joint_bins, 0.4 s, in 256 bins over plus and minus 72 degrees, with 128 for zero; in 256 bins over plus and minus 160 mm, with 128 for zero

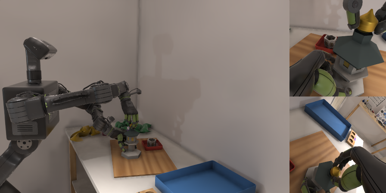R joints 101 -9 -97 65 -100 113 -44, 502 39 185, -2 3 -100, 39 -92 -3, 18, tips 14 30 124, 25 63 125, 6 63 124, -10 42 56, -22 42 51. L joints 58 38 -88 118 5 -76 141, 493 58 39, 40 -55 -74, -81 -58 -1, 45, tips 23 -6 124, 18 -88 126, 6 -44 73, -10 -41 65, -22 -39 58. Torso joints 384. Base. Camera 394 -1138 569, 15 97 -18, 99 -14 3

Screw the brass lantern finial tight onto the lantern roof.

133 122 118 116 145 127 139 60 124 112 132 129 137 130 128 136 130 128 128 128 128 128 128 128 128 128 128 128 128 128 115 128 128 128 128 128 128 128 128 128 128 128 128 128 128 128 129 128 128 128
